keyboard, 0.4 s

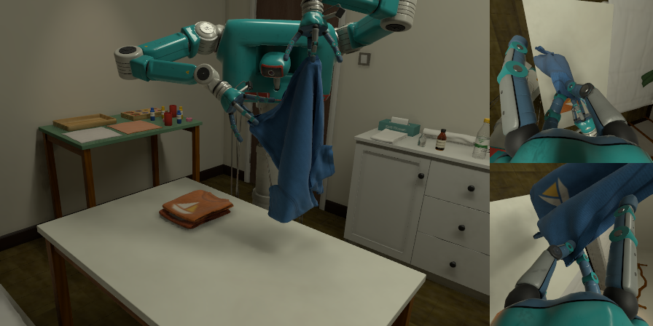R 41 271 1169, 73 54 -41, -33 -25 -91, 0, tips 0 -1 124, 81 0 120, 0 12 127, -75 0 122. L 193 79 1129, 2 91 -42, 4 -42 -91, 0, tips 0 -4 121, 76 0 122, 0 -11 127, -76 0 122. Base. Camera 655, 1 33 94, 100 -3 0

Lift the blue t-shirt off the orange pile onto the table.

R> a15 r28 s8 j10 L> d13 f1 s1
